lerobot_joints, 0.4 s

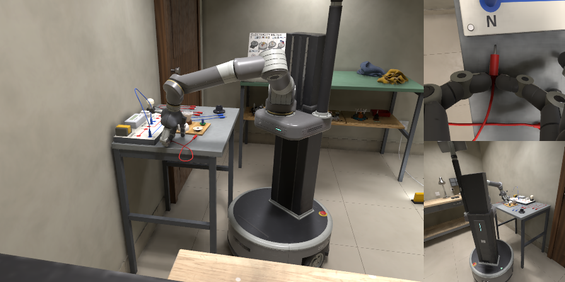R joints -41 60 -76 102 34 69 75, 605 -169 812, 3 -27 -96, -81 -57 13, 4, tips 0 -16 158, 30 94 176, 0 12 161, -30 96 175. Torso joints 607. Base. Camera 1254 1045 1396, -54 -74 -39, -80 59 -1
{"j1.pos": -40.5, "j2.pos": 59.6, "j3.pos": -76.5, "j4.pos": 102.3, "j5.pos": 33.8, "j6.pos": 68.9, "j7.pos": 75.2, "grip.pos": 3, "thumb_x.pos": 0.0, "thumb_y.pos": -16.0, "thumb_z.pos": 158.5, "index_x.pos": 30.3, "index_y.pos": 94.1, "index_z.pos": 176.0, "middle_x.pos": 0.0, "middle_y.pos": 11.7, "middle_z.pos": 160.7, "ring_x.pos": -30.3, "ring_y.pos": 95.9, "ring_z.pos": 175.1, "t1.pos": 607.1, "forward.pos": 0.0, "left.pos": 0.0, "turn_left.pos": 0.0}

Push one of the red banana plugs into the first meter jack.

{"j1.pos": -40.5, "j2.pos": 59.6, "j3.pos": -76.4, "j4.pos": 102.4, "j5.pos": 34.0, "j6.pos": 68.7, "j7.pos": 75.1, "grip.pos": 12, "thumb_x.pos": 0.0, "thumb_y.pos": -22.2, "thumb_z.pos": 158.5, "index_x.pos": 30.3, "index_y.pos": 112.8, "index_z.pos": 165.7, "middle_x.pos": 0.0, "middle_y.pos": 20.0, "middle_z.pos": 160.7, "ring_x.pos": -30.3, "ring_y.pos": 113.6, "ring_z.pos": 165.4, "t1.pos": 607.0, "forward.pos": 0.2, "left.pos": 0.0, "turn_left.pos": 0.0}
